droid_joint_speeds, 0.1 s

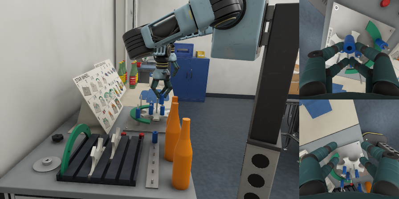R joints 88 63 -103 102 -95 78 32, 462 -309 211, -2 -3 -100, -99 -14 3, 46, tips 18 -31 131, 19 31 131, -19 31 130, -19 -31 130. L joints 65 13 -91 96 66 -86 -49, 375 -33 151, -1 -1 -100, 69 73 -1, 17, tips 18 17 131, 19 -16 130, -19 -6 128, -19 6 128. Torso joints 856. Base. Camera -78 879 426, 47 -83 -29, -86 -50 4

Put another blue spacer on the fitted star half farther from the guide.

[0.00, 0.00, 0.00, 0.00, 0.00, 0.00, 0.01, 0.58, 0.000, 0.000, 0.000, 0.000, 0.000, 0.000, 0.000, 0.000, 0.000, 0.000, 0.000, 0.000, 0.05, -0.82, 0.01, -1.12, 0.11, 0.11, -0.95, 0.98, 0.000, 0.000, 0.000, 0.000, 0.008, -0.011, 0.000, 0.009, -0.010, 0.000, -0.005, -0.011, 0.000, 0.000, 0.000, 0.00]
